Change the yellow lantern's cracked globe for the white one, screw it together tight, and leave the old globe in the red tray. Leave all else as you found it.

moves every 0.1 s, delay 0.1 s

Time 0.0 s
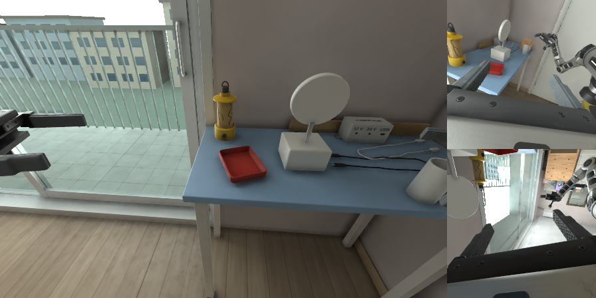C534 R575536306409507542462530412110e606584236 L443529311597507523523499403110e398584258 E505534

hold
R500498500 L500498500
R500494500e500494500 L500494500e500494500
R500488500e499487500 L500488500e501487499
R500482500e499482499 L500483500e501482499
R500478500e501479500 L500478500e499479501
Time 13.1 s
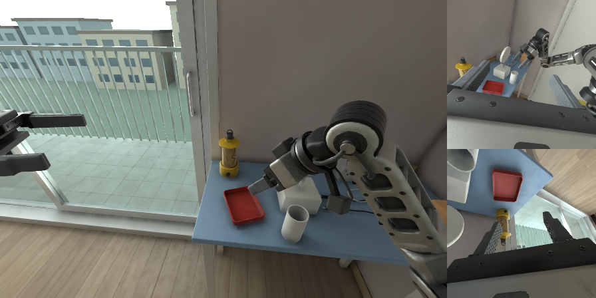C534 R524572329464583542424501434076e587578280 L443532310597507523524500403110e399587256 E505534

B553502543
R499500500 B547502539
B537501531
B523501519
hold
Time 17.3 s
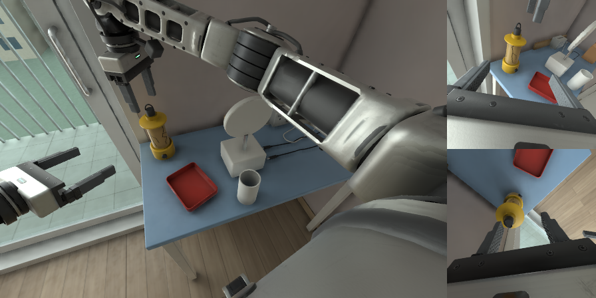C548 R447567348499600500476500403069e512530323 L426579311544529585589498455110e420597205 E470547

L513534535496495502500e520503522
L512535535496494502500e521501523
L512535535496494503500e519500524
L512534534496495502500e518498525
L512532533496495502500
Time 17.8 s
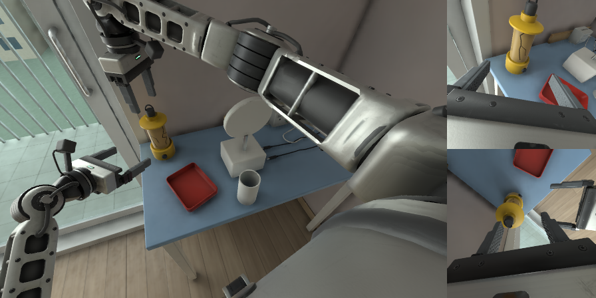C548 R451568350499600500476500403069e516531324 L438601334533539586594499465110e435599219 E470547

L510527527496495502500
L507520519
L503511510499498501500
hold
hold
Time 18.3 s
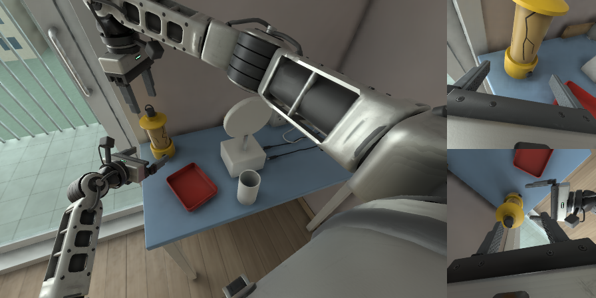C548 R451568350499600500476500403069e516531324 L443613347526544586596500471110e441597229 E470547

hold
hold
R500500500500523499500 L504505513500500500496
R500500500500546499500 L508511527500500500493
R500500501500554500500 L510512533
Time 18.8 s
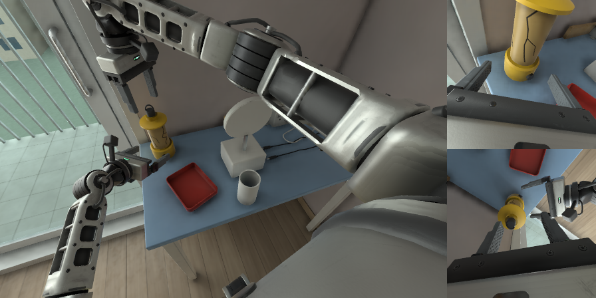C548 R451568350500600500453500412069e516531324 L444615351526544586596500471103e441596231 E470547

R500500500500555500500 L509512531
R500500499500555500500e500497501 L507509524
R500500500500554500500 L504506515
R500499500500554500500 L502503507
R500500500500555500500 L500501502500500500460
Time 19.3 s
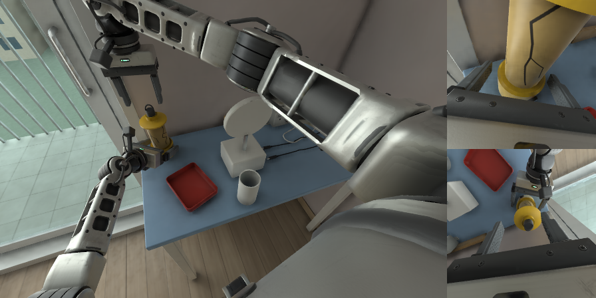C548 R451567350500600500400500495069e516531324 L448620363526544586596500471103e443589244 E470547

R500501500500555500500 L500500501500500499460
R500500500500550500500e501497501 L500499500500500500460
R500500500500531500500 L500499500500500500460
R500499500500511500500 L500499500500500500490
L500499500500500500490
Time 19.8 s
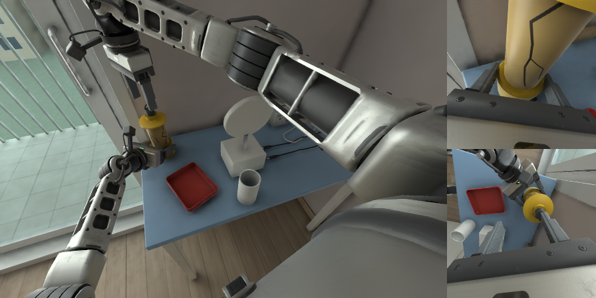C548 R447567348500600500428500569069e512530322 L443619362526544586596500471078e438588244 E470547

R500500500 L500499500500500500490
hold
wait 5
R500500500500517500500 L503495491
R500500500500535500500 L506492483
R500499499500541500500 L508494478
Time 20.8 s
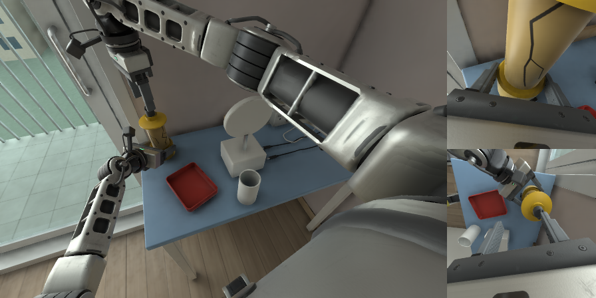C548 R447567348500600500441500581069e512530322 L444618359526544586596500471078e438589242 E470547

R500500499500538500500 L508497477
R500500499500523500500 L507501483
R500500500500508500500 L504504491
R500500500 L502504496
hold
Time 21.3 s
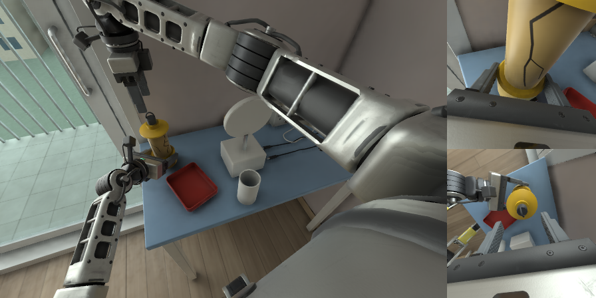C548 R447567348500600500482500598069e511530322 L447618351526544586596500471078e441595232 E470547

hold
hold
hold
R500513500500500500490
R501526500500500500480
R501532500
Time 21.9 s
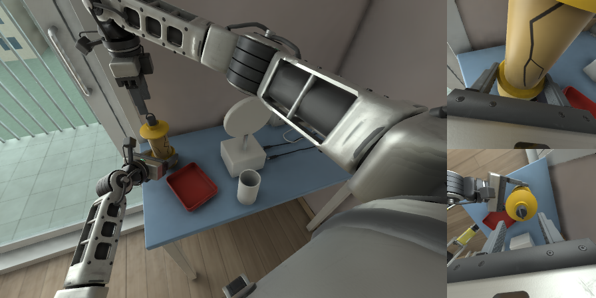C548 R447569348500600500482500598059e512532322 L448618351526544586596500471078e441595232 E470547

R501530500500500500497
R501523500
R500515500
R500507500
hold
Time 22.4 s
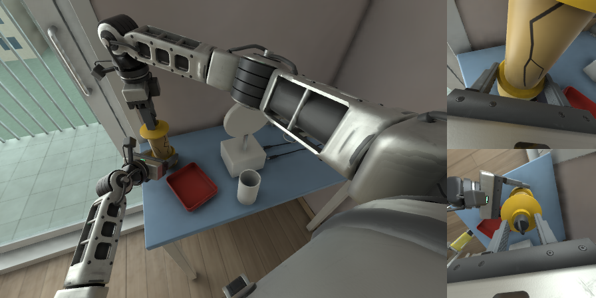C548 R447583348500600500482500598046e514539322 L448618351526544586596500471078e441595232 E470547

hold
R500499499500500500460
R500500499500500500460
R500500500500500500460
R500500500500500500490
R500500500500500500490
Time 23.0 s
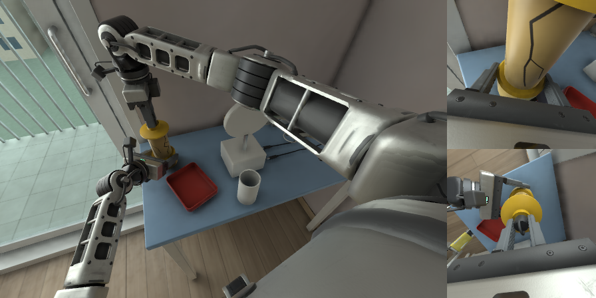C548 R447583348500600500482500598025e514539322 L448619351526544586596500471078e441595232 E470547

R500500500500500500490
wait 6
R501500499
hold
hold
hold
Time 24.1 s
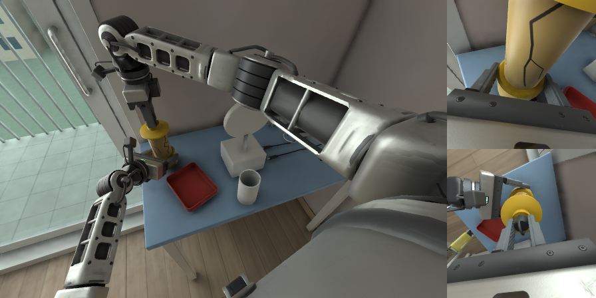C548 R447583348500600500482500598025e514539323 L448619351526544586596500471078e441595232 E470547

R500500500500489500500
R500500500500476500500
R500500499500461500500
R500500499500451500500
R500499500500447500500
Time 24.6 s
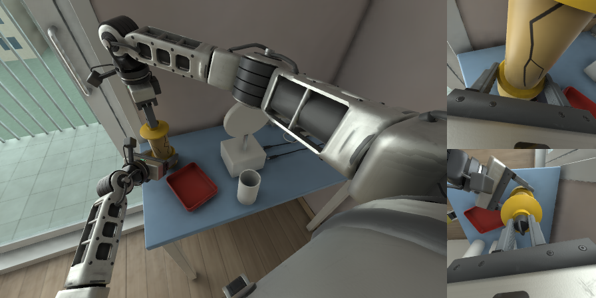C548 R447583348500600500442500581025e514539323 L448619351526544586596500471078e441595232 E470547

R501500500500446500500
R501500500500446500500
R500500499500446500500
R500500500500447500500
R500500500500447500500
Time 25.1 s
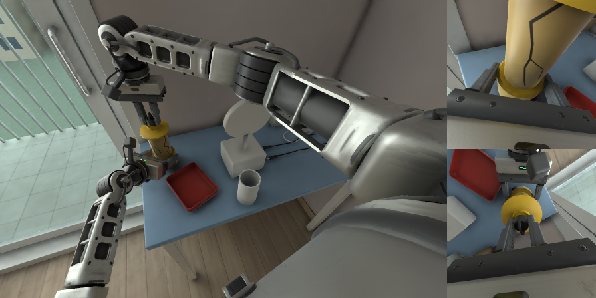C548 R447583348500600500400500493025e514537323 L448619351526544586596500471078e441595232 E470547

R501500500500446500500
R501500499500446500500
R500500499500446500500
R500500500500446500500 L499498500500500499500
R500499500500447500500
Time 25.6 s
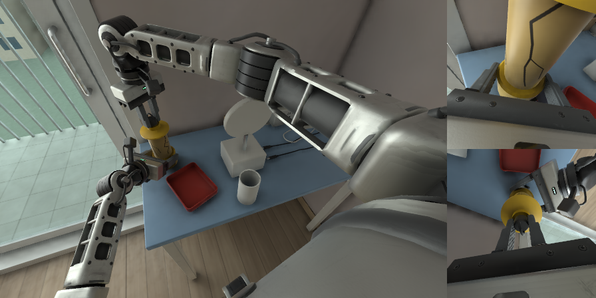C548 R447583348500600500455500411025e515535324 L448619351526544586596500471078e441595232 E470547

R500500499500447500500
R501500499500446500500
R501500500500446500500
R501500500500446500500
R501500500500447499500
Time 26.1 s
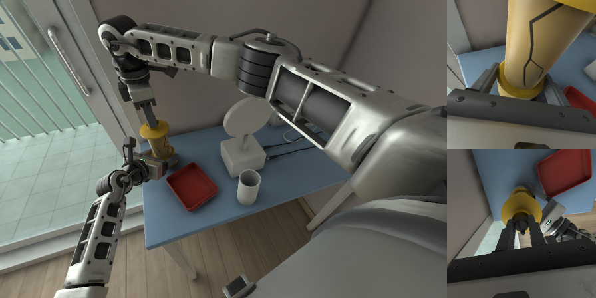C548 R447583348499600500553500415025e515533324 L448618351526544586596501471078e441595232 E470547

R500500499500447499500
R500500499500446500500
R501500500500446500500
R501500500500446500500
R501500500500446499500
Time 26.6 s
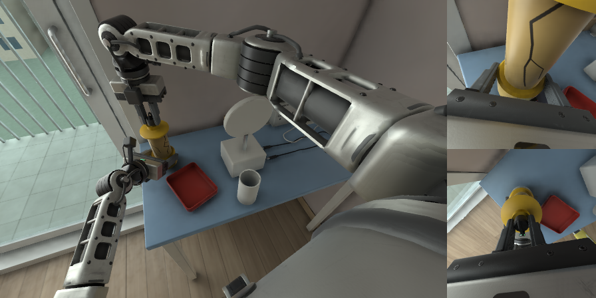C548 R447583348499600500600501501025e515532324 L447618351526544586596501471078e441595232 E470547

R500500499500447499500
R500500499500447500500
R501500499500450500515
R501500500500469500500
R500500500500489500500
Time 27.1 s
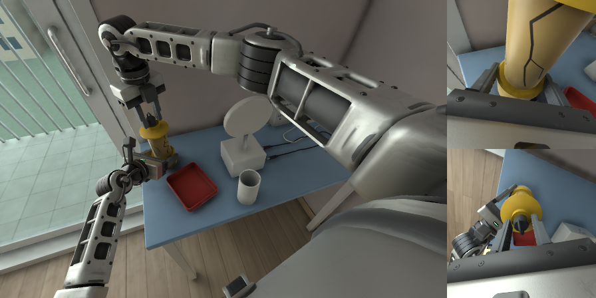C548 R447583348500600500557500582040e515531324 L447618351526544586596500471078e441595232 E470547

hold
R500499500500504500500
R500499500500523500500
R500500500500543500500
R500500499500552500500e498505500
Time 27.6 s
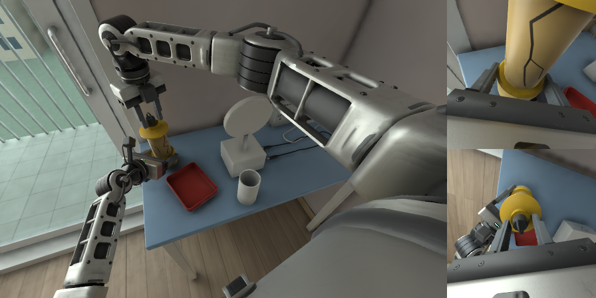C548 R447583348500600500572500569040e515531324 L447618351526544586596500471078e441595232 E470547

R500500499500554500500 Le504499500
R500500500500554500500
R500500500500553500500
R500500500500553500500
R500500500500554500500
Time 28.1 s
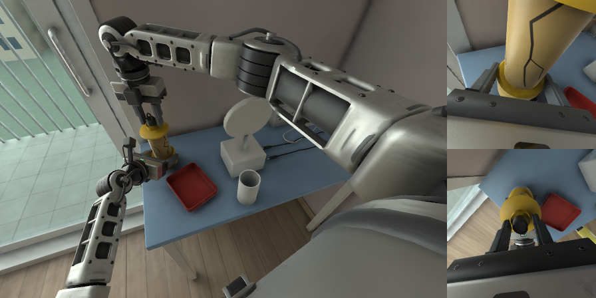C548 R452584349500600500597500475040e520534325 L452619352526544586596500471078e446596233 E470547

R500499500500554500500
R500499500500553500500
R500500499500553500500
R500500499500554500500
R500500500500554500500
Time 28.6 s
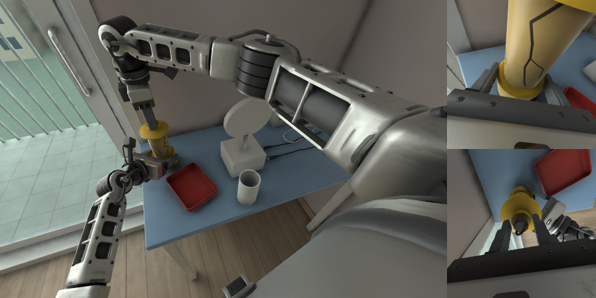C548 R452584349500600500529500404040e519534325 L452619352526544586596500471078e446596233 E470547

R500500500500554500500e499506499
R500500500500553500500
R500500500500553500500
R501500500500554500500
R501500499500554500500
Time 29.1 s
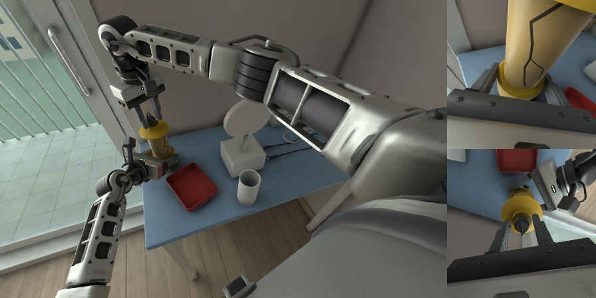C548 R452584349500600500433500426040e519536325 L452619352526544586596500471078e446596233 E470547

R500500500500553500500
R500500500500553500500
R500500500500554500500
R500499500500554500500
R500499500500553500500
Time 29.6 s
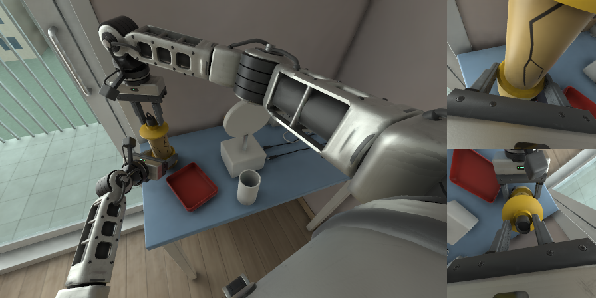C548 R452584350500600500402500519040e519538325 L452619352526544586596500471078e446596233 E470547

R500500500500553500500
R500500499500554500500
R500500499500554500500
R500500500499553500500
R500500500499550500500e497505498
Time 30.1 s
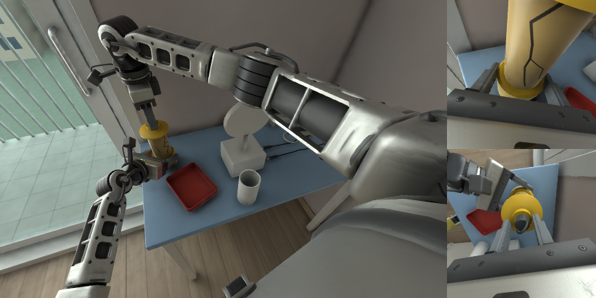C548 R452584349500600500465500594040e519539324 L452619352526544586596500471078e446596233 E470547

R500500500500531500500
R500500499
R501500499500501500500
R501500500500500500460
hold
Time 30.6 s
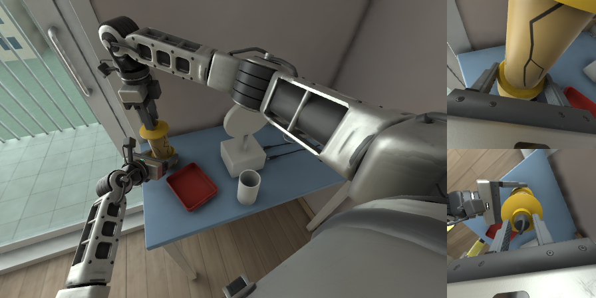C548 R452584349500600500502500600037e518541324 L452619352526544586596500471078e446596233 E470547

hold
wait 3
R500500500500477500500
R500500500500455500500
R500499499500448500500
R500499499500447500500
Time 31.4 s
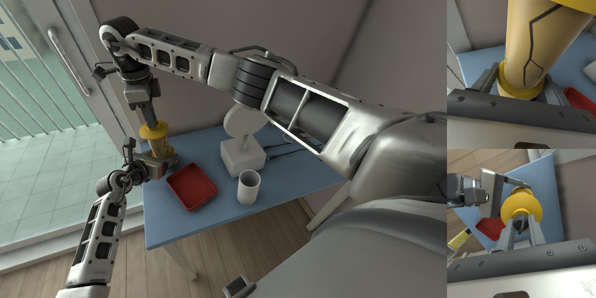C548 R452584350500600500469500595025e519540324 L452619352526544586596500471078e446596233 E470547

R500500499500446500500
R500500499500446500500
R500500499500446500500
R500500499500446500500 L500499500
R500500499500446500500
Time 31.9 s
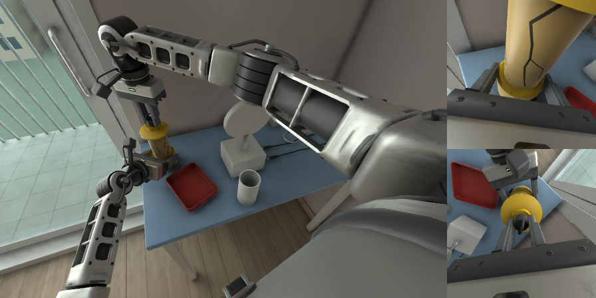C548 R452584349500600500403500523025e519538325 L452619352526543586596501471078e446596233 E470547

R501499500500447500500
R501499500499447500500
R501500500499446500500
R501500499500446500500
R501499499500447500500
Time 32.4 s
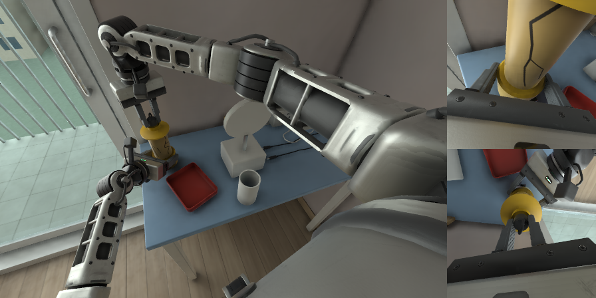C548 R451584350500600500430500429025e519536325 L452619352526544586596501471078e447596233 E470547

R501499500499447500500
R501500500499446500500
R501500500500446500500
R501499500500447500500
R501499500500447500500
